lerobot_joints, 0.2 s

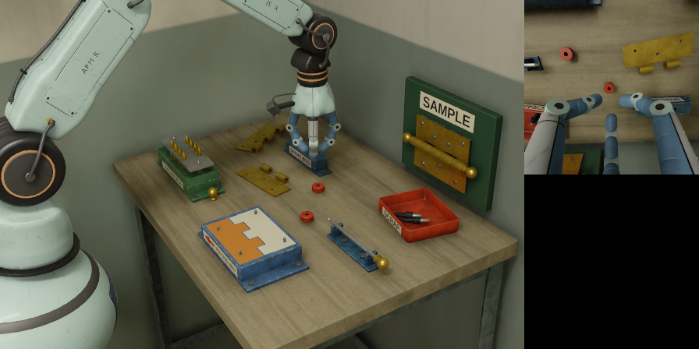R joints -1 31 87 1 54 -56, 537 16 102, -1 1 -100, 55 84 1, 28, tips 0 -24 145, 18 11 145, -18 10 145. Torso joints 269. Base. Camera -117 -1009 728, 40 78 -49, 87 -49 -6
{"j1.pos": -1.4, "j2.pos": 31.1, "j3.pos": 87.2, "j4.pos": 0.6, "j5.pos": 53.9, "j6.pos": -55.8, "grip.pos": 20, "thumb_x.pos": 0.0, "thumb_y.pos": -24.0, "thumb_z.pos": 145.2, "index_x.pos": 18.4, "index_y.pos": 10.7, "index_z.pos": 144.7, "middle_x.pos": -18.2, "middle_y.pos": 10.2, "middle_z.pos": 144.8, "t1.pos": 268.8, "forward.pos": 0.0, "left.pos": 0.0, "turn_left.pos": 0.0}

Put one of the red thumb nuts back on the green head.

{"j1.pos": -1.1, "j2.pos": 34.6, "j3.pos": 87.4, "j4.pos": 0.1, "j5.pos": 50.3, "j6.pos": -57.2, "grip.pos": 28, "thumb_x.pos": 0.0, "thumb_y.pos": -28.3, "thumb_z.pos": 146.7, "index_x.pos": 24.0, "index_y.pos": 14.1, "index_z.pos": 146.8, "middle_x.pos": -24.1, "middle_y.pos": 13.6, "middle_z.pos": 146.8, "t1.pos": 268.8, "forward.pos": 0.0, "left.pos": 0.1, "turn_left.pos": 0.0}
